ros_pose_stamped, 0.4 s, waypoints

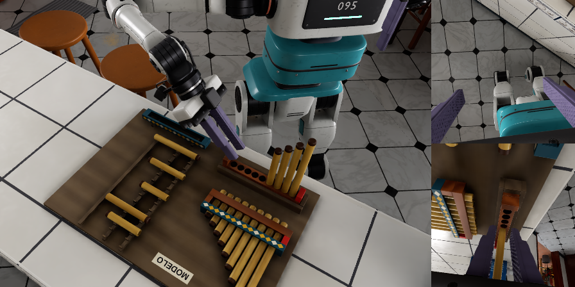R 397 -314 1016, 44 51 -74, -76 65 0, 23. L 289 97 1200, 0 0 -100, 0 -100 0, 128. Base. Camera 894 -470 1668, -62 14 -77, 17 98 4
right_pose: {position: {x: 0.3974, y: -0.3144, z: 1.0155}, orientation: {x: -0.391, y: 0.847, z: 0.151, w: 0.328}}
right_gripper: {position: 0.0232}
left_pose: {position: {x: 0.2890, y: 0.0974, z: 1.2004}, orientation: {x: 1.000, y: 0.001, z: 0.000, w: 0.001}}
left_gripper: {position: 0.1280}
base: {forward: 0.0000, left: 0.0000, turn_left: 0.000}

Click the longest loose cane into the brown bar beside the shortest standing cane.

right_pose: {position: {x: 0.3385, y: -0.4002, z: 0.9919}, orientation: {x: -0.417, y: 0.907, z: 0.021, w: 0.052}}
left_pose: {position: {x: 0.2892, y: 0.0975, z: 1.2002}, orientation: {x: 1.000, y: 0.001, z: 0.000, w: 0.001}}
base: {forward: -0.0001, left: 0.0000, turn_left: 0.000}
